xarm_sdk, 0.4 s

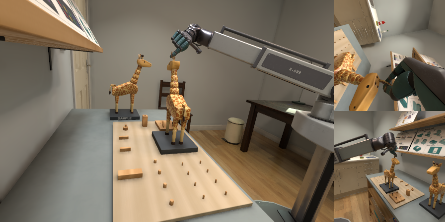R 761 -12 382, 59 38 -71, -21 93 31, 0, tips 16 39 122, 18 54 121, 7 33 70, -8 28 64, -17 31 56. Camera 732 745 354, 4 -96 -28, -99 -7 10
arm.set_servo_cartesian([761.4, -11.8, 382.0, 156.2, 39.0, 177.4])
arm.set_gripper_position(0)
arm.move_thumb(16.3, 39.3, 121.5)
arm.move_index(17.7, 54.4, 120.5)
arm.move_middle(6.6, 32.5, 70.1)
arm.move_ring(-8.2, 28.3, 64.4)
arm.move_little(-16.9, 30.9, 56.4)

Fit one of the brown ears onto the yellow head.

arm.set_servo_cartesian([762.4, -4.1, 380.8, 171.9, 36.2, 188.5])
arm.move_thumb(18.1, 50.4, 117.3)
arm.move_index(18.5, 44.7, 117.0)
arm.move_middle(6.5, 32.5, 70.3)
arm.move_ring(-8.2, 28.5, 63.3)
arm.move_little(-16.1, 31.0, 57.2)
